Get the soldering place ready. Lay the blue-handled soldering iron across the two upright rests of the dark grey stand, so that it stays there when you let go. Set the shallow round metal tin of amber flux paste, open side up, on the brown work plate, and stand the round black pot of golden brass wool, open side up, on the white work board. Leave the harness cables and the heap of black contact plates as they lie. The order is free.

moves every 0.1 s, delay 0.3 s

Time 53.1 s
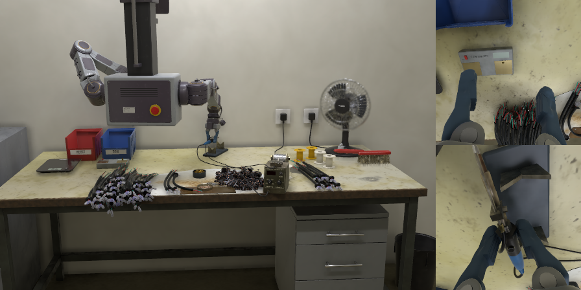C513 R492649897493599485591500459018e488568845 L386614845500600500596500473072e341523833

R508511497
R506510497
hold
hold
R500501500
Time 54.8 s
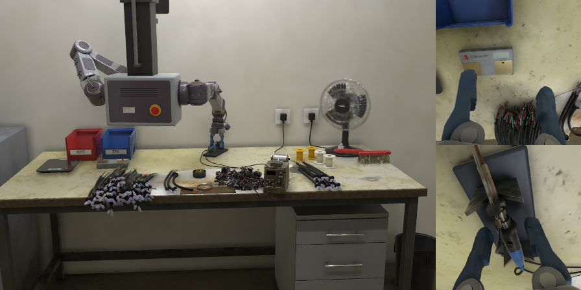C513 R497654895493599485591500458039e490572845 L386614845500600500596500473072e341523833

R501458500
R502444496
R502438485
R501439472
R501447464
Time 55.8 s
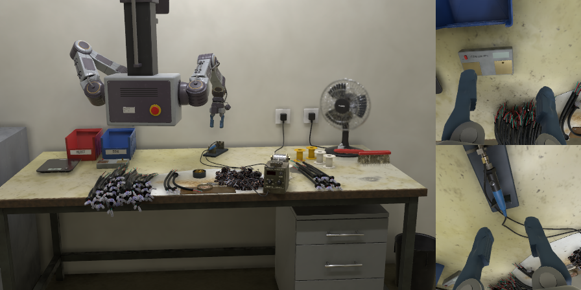C513 R497622883493599486591500459039e487535837 L386614845500600499596500473072e341523833

hold
hold
hold
hold
hold
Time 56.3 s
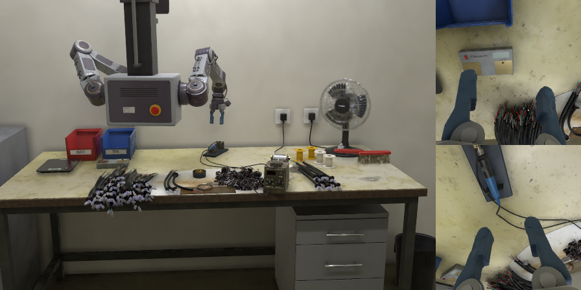C513 R497619880493599485591500458039e485531835 L386614845500600500596500473072e341523833

hold
hold
hold
hold
hold
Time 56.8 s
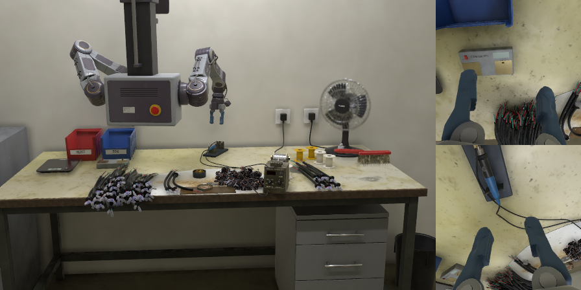C513 R497619880493599485591500458039e486531835 L386614845500600500596500473072e341523833

hold
hold
hold
hold
hold
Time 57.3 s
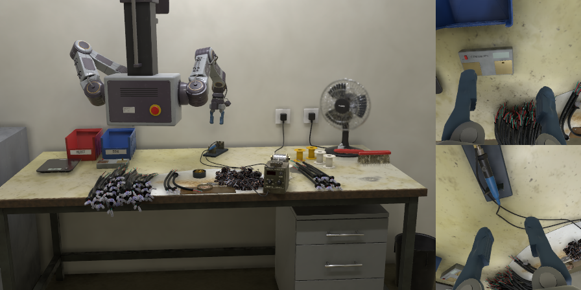C513 R497619880493599485591500458039e486531835 L386614845500600500596500473072e341523833

done
